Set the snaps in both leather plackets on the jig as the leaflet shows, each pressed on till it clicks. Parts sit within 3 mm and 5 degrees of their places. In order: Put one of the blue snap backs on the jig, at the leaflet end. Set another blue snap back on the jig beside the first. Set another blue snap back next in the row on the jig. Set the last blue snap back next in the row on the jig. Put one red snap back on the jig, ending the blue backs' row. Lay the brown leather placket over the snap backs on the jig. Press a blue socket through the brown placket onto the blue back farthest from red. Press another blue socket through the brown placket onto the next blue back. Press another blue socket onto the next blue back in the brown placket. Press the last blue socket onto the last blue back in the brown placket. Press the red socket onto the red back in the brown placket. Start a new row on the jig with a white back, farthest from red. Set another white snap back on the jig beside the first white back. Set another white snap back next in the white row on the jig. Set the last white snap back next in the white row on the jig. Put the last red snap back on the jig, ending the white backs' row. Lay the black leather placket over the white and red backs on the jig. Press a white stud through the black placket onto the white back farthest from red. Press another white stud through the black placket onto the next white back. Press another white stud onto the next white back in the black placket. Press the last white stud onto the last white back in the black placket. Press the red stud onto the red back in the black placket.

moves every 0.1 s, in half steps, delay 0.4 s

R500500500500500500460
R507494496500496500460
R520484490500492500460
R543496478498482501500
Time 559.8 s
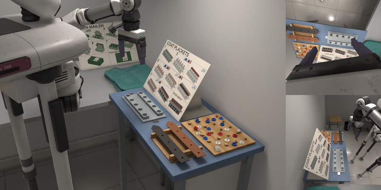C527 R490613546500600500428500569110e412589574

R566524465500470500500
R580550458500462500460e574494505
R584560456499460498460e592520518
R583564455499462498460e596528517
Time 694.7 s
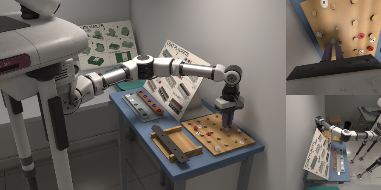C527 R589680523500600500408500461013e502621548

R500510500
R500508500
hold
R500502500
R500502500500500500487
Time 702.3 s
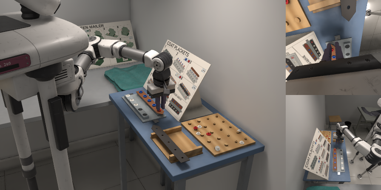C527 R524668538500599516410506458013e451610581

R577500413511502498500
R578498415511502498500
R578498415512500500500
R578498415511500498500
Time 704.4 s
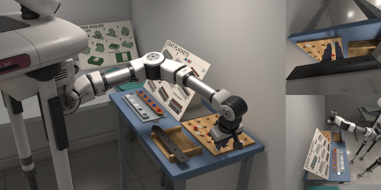C527 R574676482500592539409516461013e512611525

R500514507
R500512504
R499508503
hold
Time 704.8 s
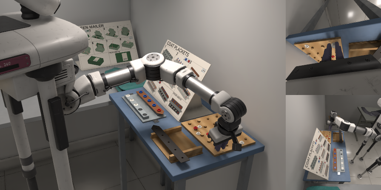C527 R573679484500592539409516461013e512612526

hold
R500500500500500500487
hold
hold
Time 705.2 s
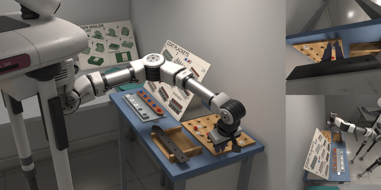C527 R574681485500592539409516461013e512613527

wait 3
R500502500
hold
hold
R500488500
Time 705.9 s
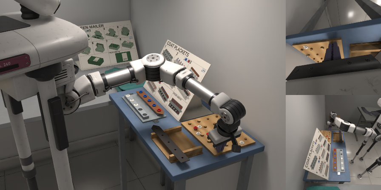C527 R574681485500592539409516461003e512613527

R498472501
R490446511496500498500e488482522
R478432521493500497500e475472542
R455442545485498495500
R435464565480498494500
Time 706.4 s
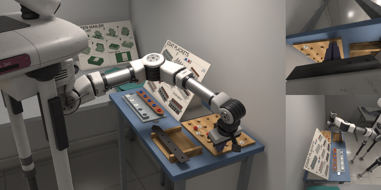C527 R574680485500592539409516461003e512613527

R423484580476498492500
R418496580474498493500
R417502579474496493500
R418502580473496491500
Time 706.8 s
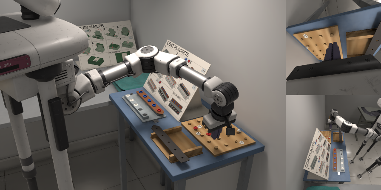C527 R568668490502595532410516459003e507608535

R418502580473498491500
R418502580472498494500
R420502579474498493500
R421500581474498493500e350556562
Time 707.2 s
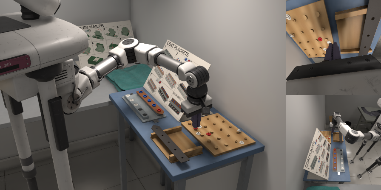C527 R552667506508598515412514455003e488608560

R420500579473498491500e349566546
R420500579474498493500
R420502579474498493500
R420500579474498493500
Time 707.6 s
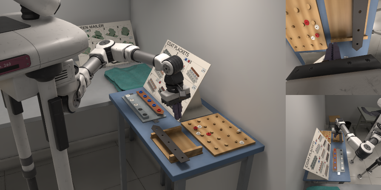C527 R534667524515599495413511452003e453617582

R421500581472496494500
R423500580474498493500
R423506580474498493500
R427514575477498493500
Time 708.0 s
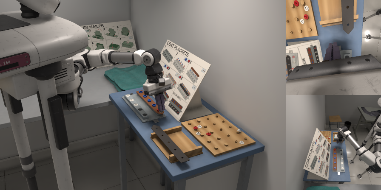C527 R518667540521595477414507449003e423631585

R448528552483498496500
R472538527490500499500
R492532510
R498518504
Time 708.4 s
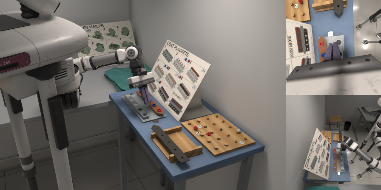C527 R502668556527588461416502446003e400643580

R500506500
R500502500
hold
hold
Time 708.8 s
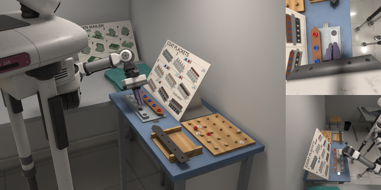C527 R498674560527586457416500446003e396648577

hold
R499510498
R499520498
R499520498
R500514500
R500508500
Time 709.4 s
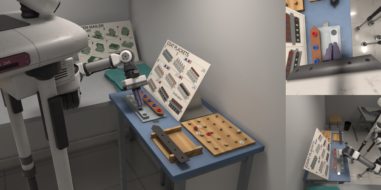C527 R498674560527586457416500446003e396648577

R500508500
R500508500
R500510500
hold
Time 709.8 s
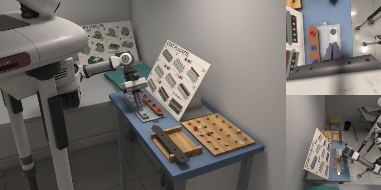C527 R498678559527586457416500446003e395650576

hold
R502504499
R502500499500500500510
hold
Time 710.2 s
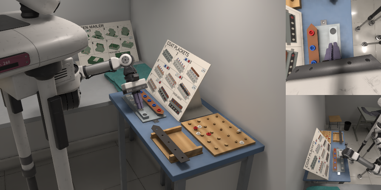C527 R498679560527586457416500446003e395650576

hold
hold
hold
hold
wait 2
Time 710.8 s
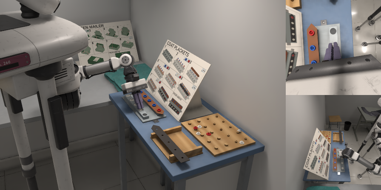C527 R498679559527586457416500446013e395650576

R500486500
R503472498501498502500
R519456488502492506500
R539454473503486512500
R565464456505478518500
R582480443507470522500
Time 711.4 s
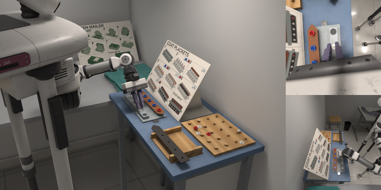C527 R499676559527586457416500446013e396649577

R592494437508466523500e615442531
R592498437508464523500
R593500438510462522500
R593498438511462521500
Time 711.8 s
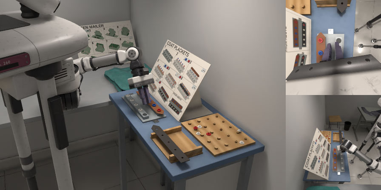C527 R510669552523590464425493434013e409637583

R595500437512462519500
R593500438512462519500
R593500438512462519500
R593500438513462517500e636464449
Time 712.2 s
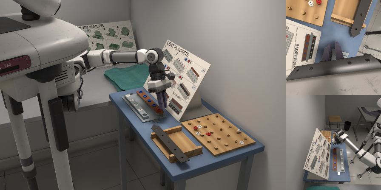C527 R529669539516596475445487417013e436625585

R595500437514460515500
R593504438515460512500
R590518440515462512500
R580534447514468510500
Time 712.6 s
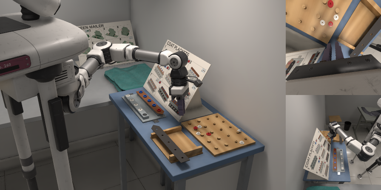C527 R547669527508599487470489405013e463615578

R552546467509480506500
R521548489506490501500
R503536501
R498520501
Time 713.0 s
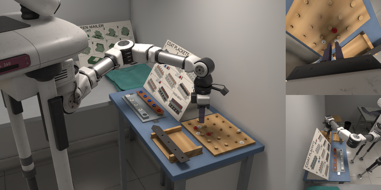C527 R565672514500600498496498400013e487611562

hold
hold
R500500500
hold
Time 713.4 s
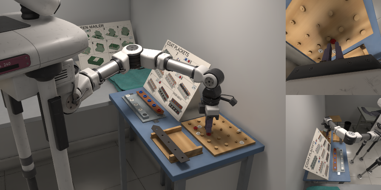C527 R568679513500600500501500400013e491614559

hold
R500504500
R500508500
R500510500
R500510500
R500508500
hold
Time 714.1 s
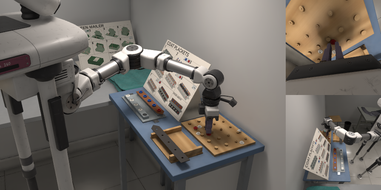C527 R568680513500600500500500400013e491615560

R500502500
R498502501500500500487
hold
R500500500
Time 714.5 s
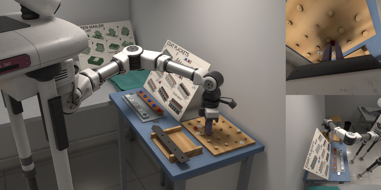C527 R568682513500600500500500400013e491615560

hold
hold
hold
hold
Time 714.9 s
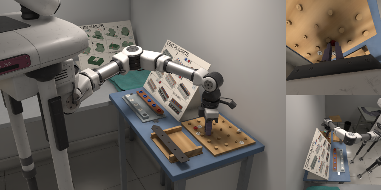C527 R568682513500600500500500400004e491616560

hold
R500488500
R497474502
R485452507500504500500
R467442516500508500500
R439452534500514500500
R414472548498518501500
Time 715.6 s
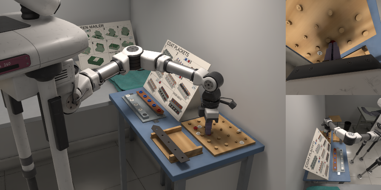C527 R568680513500600500500500400003e491614560

R401490556498520501500
R398498555499520503500
R398502555501520502500
R398502555501522502500
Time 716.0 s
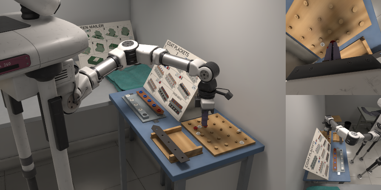C527 R559671517500600500494500400003e480609567

R399502557500522500500
R399502557498522501500e387512534
R398502555499520503500e383518529
R398502555501520502500e381514519
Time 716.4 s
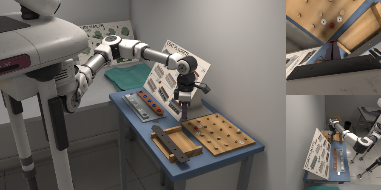C527 R539670529500600500480500402003e460608578

R398506555501522502500
R406512553500520500500
R432522538498514501500
R463530521500508500500
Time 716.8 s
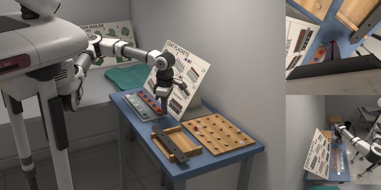C527 R519670540500600500466500406003e437611583

R488526508
R497516502
hold
R500502500
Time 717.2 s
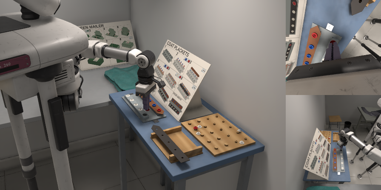C527 R503673549501600499455500411003e419614584

hold
hold
hold
R500508500
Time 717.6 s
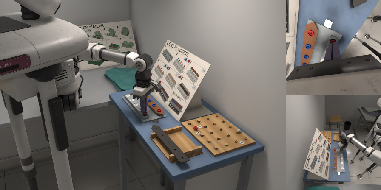C527 R502676549500600500454500411003e418615584

R500512500
R500514500
R502510499
R500508500
R500508500
R500508500
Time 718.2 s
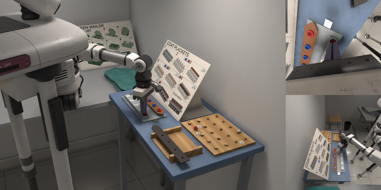C527 R502677549500600500454500411003e418616584

R500508500
R500506500
hold
hold
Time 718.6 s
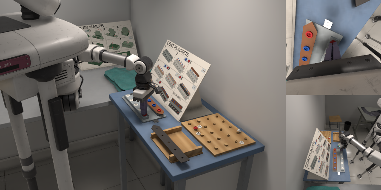C527 R502679550500600500454500411003e418617584

R500504500
R500500500499500503510
hold
R500500500500500500500
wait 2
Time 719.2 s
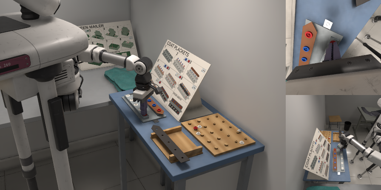C527 R502679549500600500454500411003e418617584

hold
R500488500
R501476497
R506460484500506500500
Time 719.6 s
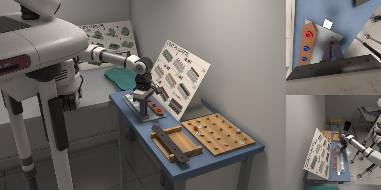C527 R502679549500600500454500411013e418617584

R516454466500512500500
R529462437500522500500
R538478414500530500535
R544490401500534500500
R544496398500534500500
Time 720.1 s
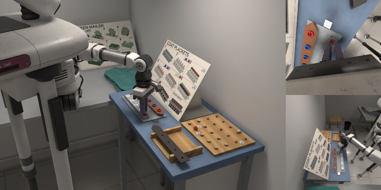C527 R503674548500600500452500412013e421613584

R544500398500534500500
R544502398500534500500
R544500398498534501500
R544500401498534501500
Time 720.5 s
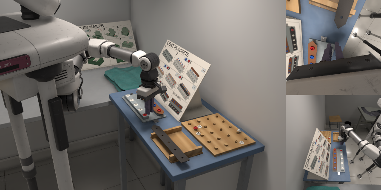C527 R511669531500600500435500424013e440610583

R544504401499534498500e606510458
R541512408499532498500e599512454
R529524434499522498500
R516530466500512500500
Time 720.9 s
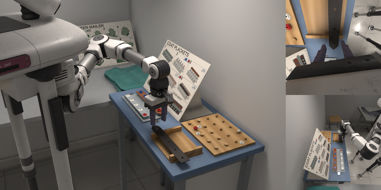C527 R519669510499600500419500441048e462609577

R505524490
R501514497
hold
R500504500
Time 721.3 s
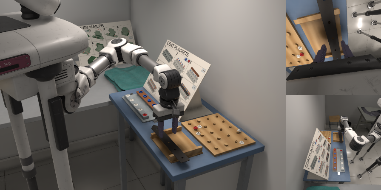C527 R526673494500600500410500457048e477611570

hold
hold
hold
R500506500
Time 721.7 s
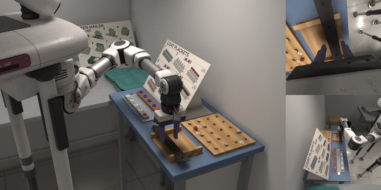C527 R527675494500600500409500458048e478612569

R500512500
R500516500
R500518500
R500516500
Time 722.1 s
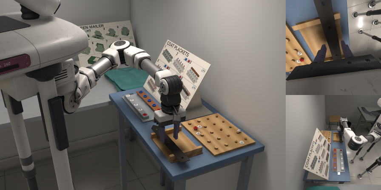C527 R527676493500600500409500458048e478612569

R500514500
R500510500
hold
R500502500
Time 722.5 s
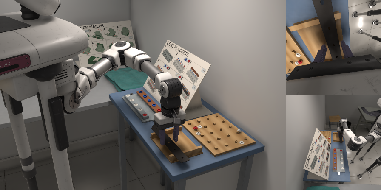C527 R527679493500600500409500458048e478614570

hold
R500502500500500500486
hold
R500500500
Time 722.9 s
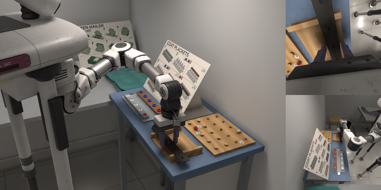C527 R527681493500600500409500458048e478615570

hold
hold
hold
hold
hold
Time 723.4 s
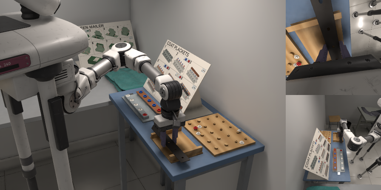C527 R527681493500600500409500458038e478615570

R500486500
R499470503500498500500
R492456517500480500500
R485456533500462500500
R478466547500446500500
R477480553500440500500
R476492556501436502500
